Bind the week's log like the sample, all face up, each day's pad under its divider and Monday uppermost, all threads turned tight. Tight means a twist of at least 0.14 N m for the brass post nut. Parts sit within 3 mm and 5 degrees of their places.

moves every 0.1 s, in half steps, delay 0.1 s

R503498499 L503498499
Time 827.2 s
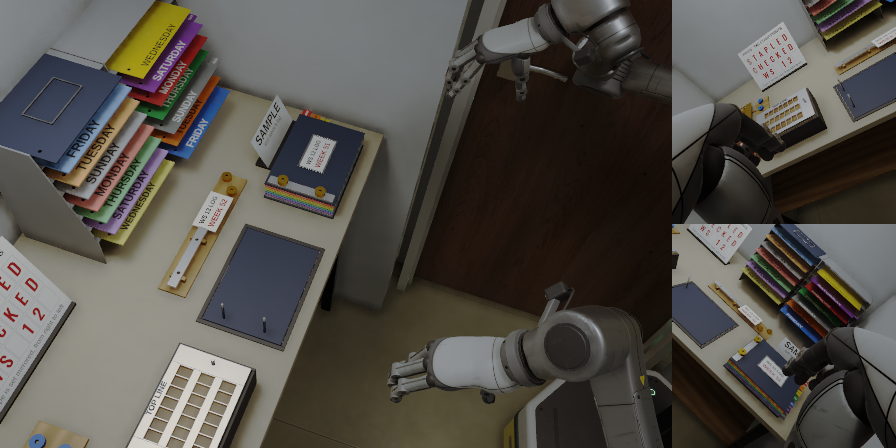C555 R582701464500600500401500513104t509490633i525612635m507613635r489613631e651715501 L554713336500600500599500487104t509510633i525388635m506387635r489387631e618701262

Ri499500500m500498500
Ri497500500m499479498r500489501
Ri494500500m498453484r499455493
Ri493500499m500441458r499436468
Rm501457453r500445443
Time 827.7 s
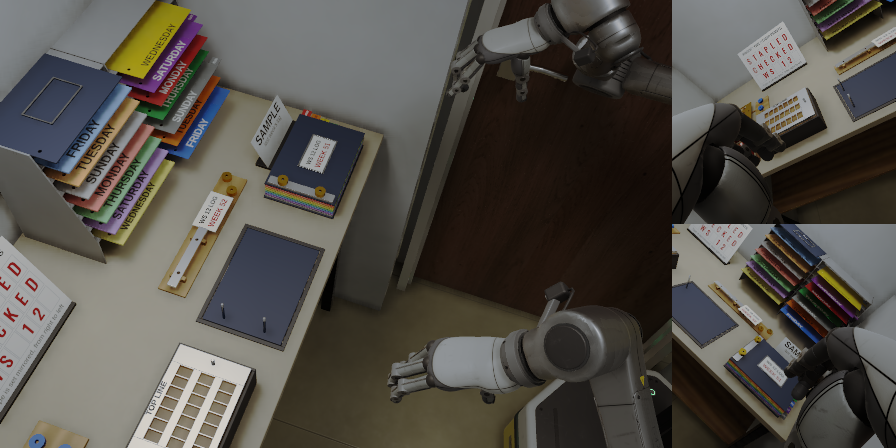C555 R582701464500600500401500513089t509490633i521612635m505578627r488584630e651715501 L554713335500600500599500488104t509510633i525388635m506387635r489387631e618701262

Rm502481465r501474448
Rm501496486r501494475
Rm500498493r501499493
Rm500500495r501500497
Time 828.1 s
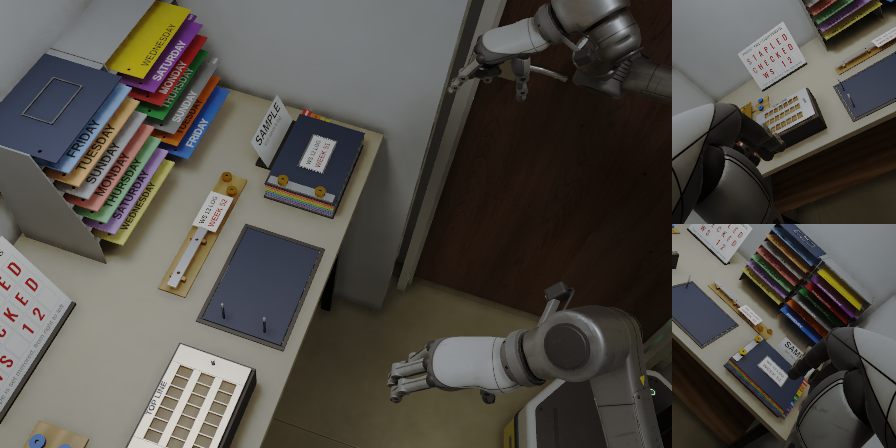C555 R582701464500600500401500513073t509490633i517612634m507547584r489543575e651715501 L554713336500600500599500488104t509510633i525388635m506387635r489387631e618701262

hold
Rr500501498 Lt501492502i500495498m500498500
Lt505465505i501484493m500489498r499494498
Lt512428497i503469482m499466490r498487496
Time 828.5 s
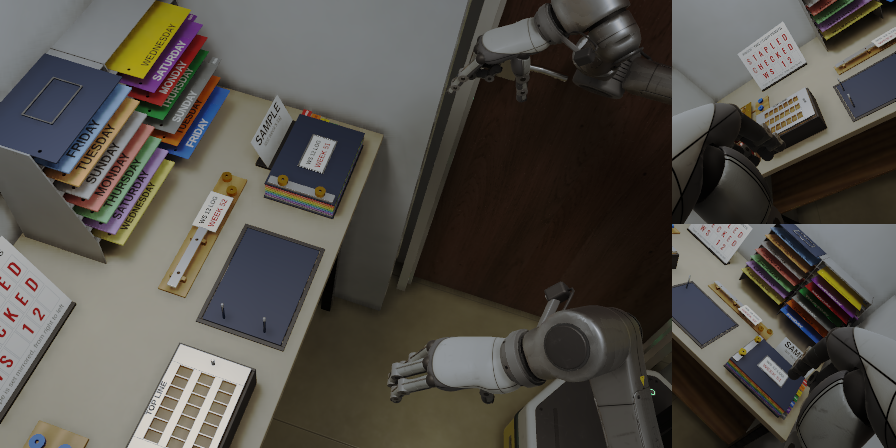C555 R582701464500600500401500513074t509490633i517612634m507547580r489543572e651715501 L554713336500600500599500488104t509506634i525386634m506386635r489387631e618701262

Lt518403474i504462472m498455480r495468484
Lt516419466i503475480m498467483r494470483
Li501488488m499480484r495473481
Lm500493493r497492493
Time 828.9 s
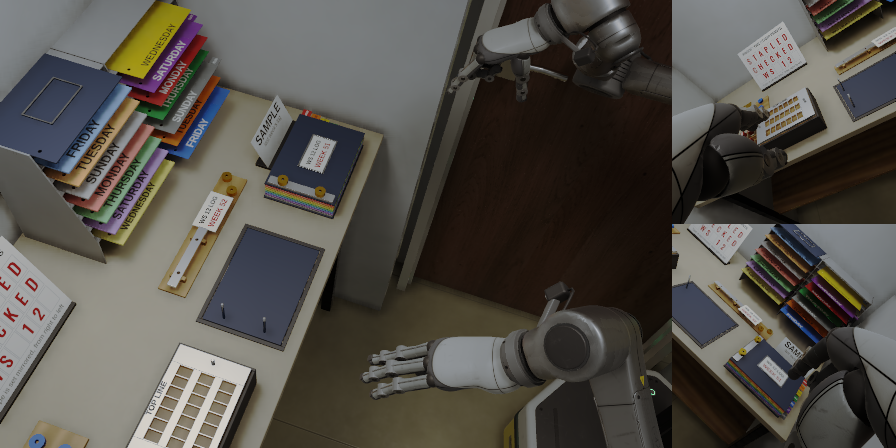C555 R582701464500600500401500513074t509490633i517612634m507547580r489543572e651715501 L553713336500600500599500488046t527408613i529349610m505342617r483354616e618701262

Lt502494494i500513509m500501501r499500499
Lt499505502i497563519m500544523r501522514
Lt497517507i495600490m501601508r505576515
Lt495526507i494588449m501612460r507606477
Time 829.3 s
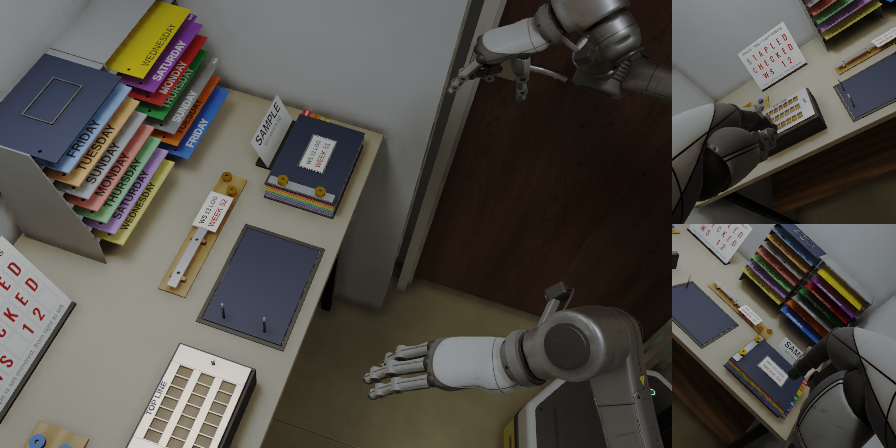C555 R582701464500600500401500513074t509490633i517612634m507547580r489543572e651715501 L554713336500600500599500487009t529400605i527387628m505361629r482361619e618701262

Lt496521502i498552445m501574438r506586442
Lt498514500i499542443r503537439
Lt499506501
Lt499505507m500500496r500499491
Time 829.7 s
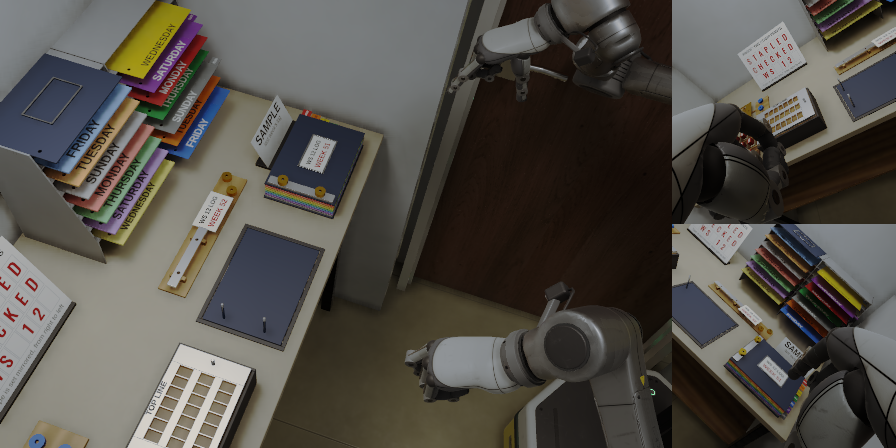C555 R582701464500600500401500513074t509490633i517612634m507547580r489543572e651715501 L554713336500600500599500488000t526425600i524433613m506457575r489460567e618701262

Lt498506511i498521457m500500497r500499496
Lt498505511
R503488499e498490499 L502488501t499502509e498492504
R503472499e498474499 L502472501t499502508i498519456m500500497e498474504
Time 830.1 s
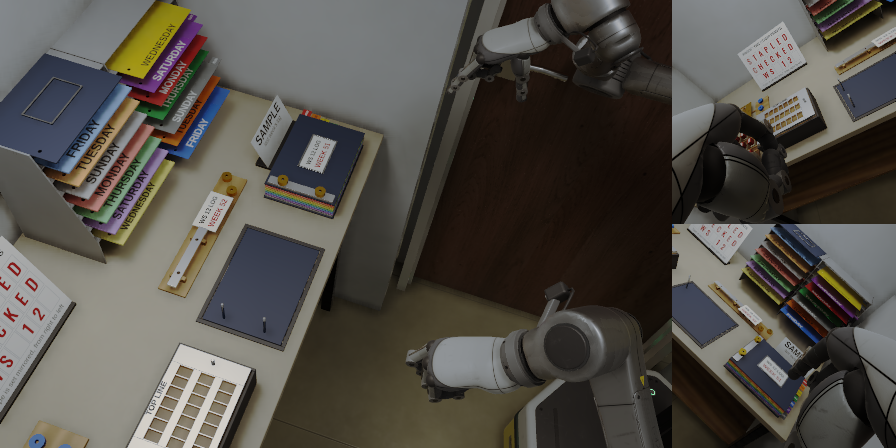C555 R582701464500600500401500513074t509490633i517612634m507547580r489543572e651715501 L554712336500600500599500488000t525428601i525434614m506457573r489459563e618701262

R504458502e498460499 L503458499t499501507i498519457e498462504
R504456500e498458499 L504456500t499500506i498518457e499460502
R503462499e501464498 L504462500t499502508m500500498e499466502
R503478499 L503478499t499502508e499478502
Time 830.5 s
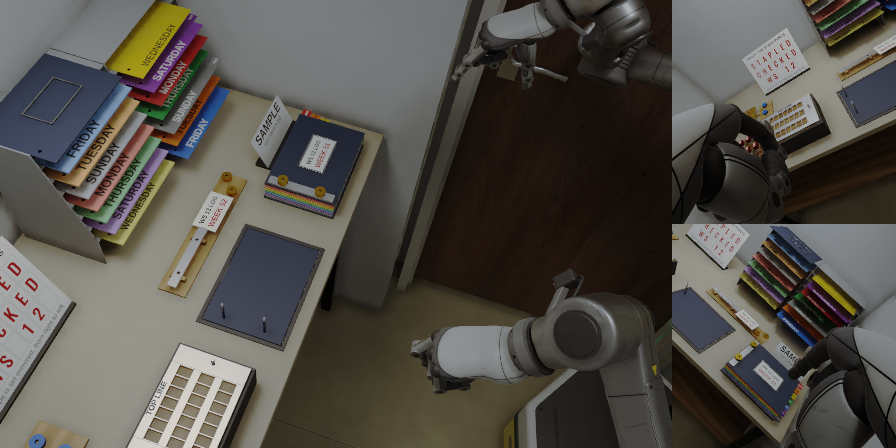C555 R582692464500600500401500513074t509490633i517612634m507547580r489543572e651706501 L554703336500600500599500487000t525429600i524436613m506457571r489459563e618692262

Lt499503509i498516458e498496504
Lt499503509
R500498500 Lt499501507
Lt498504509i498514459
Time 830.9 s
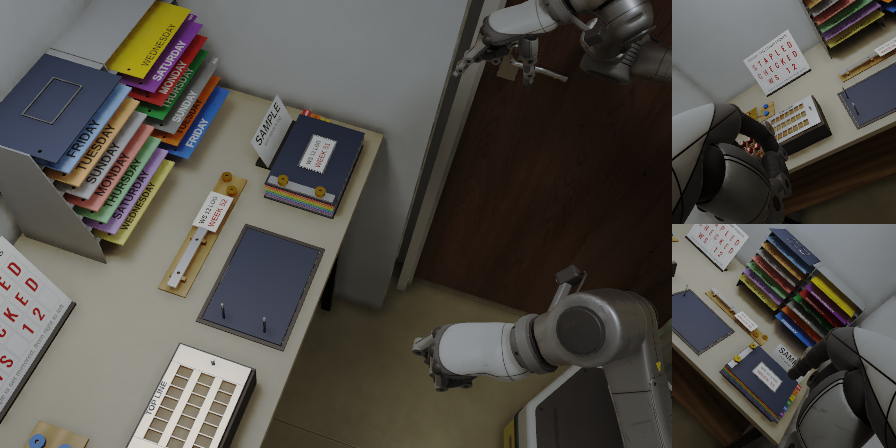C555 R582691464500600500401500513074t509490633i517612634m507547580r489543572e651706501 L553703336500600500599500488000t525431600i524438613m506457569r489459563e618692262

Lt499501507
hold
R503498499502498501500 Lt499500505
R501504498506494500500 Li499512460
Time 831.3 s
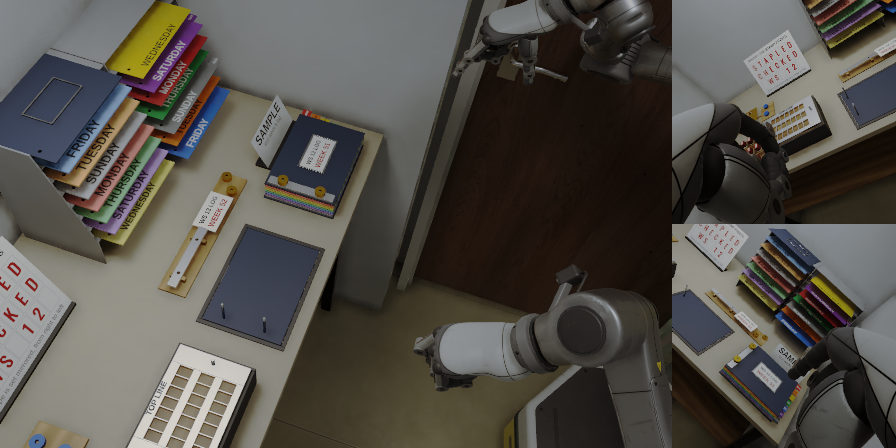C555 R582691464500600501401500512074t509490633i517612634m507547580r489543572e651705501 L554703336500600500599500488000t525433599i524439612m506457569r489459563e618692262

R500510496512486498500e496504494 Li499511460
R500518494519478497500e497508492 Lt499500506i499510461
R498524490525470497500e497510492
R496530488532462496500e497512492 Lt499500505
